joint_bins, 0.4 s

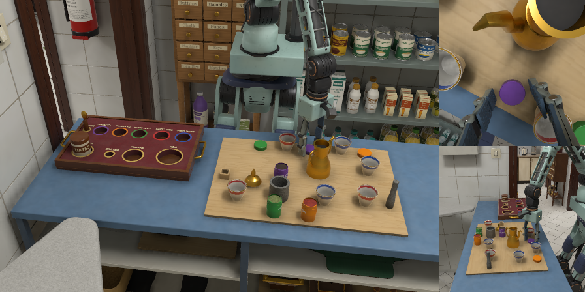R joints -21 37 7 114 -9 29 -12, 427 195 32, 0 0 -100, 72 -69 1, 60. Torso joints 418. Base. Camera 1681 76 904, -81 -11 -58, -14 99 0

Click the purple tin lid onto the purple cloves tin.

128 129 128 127 128 128 128 57 128 128 128 128
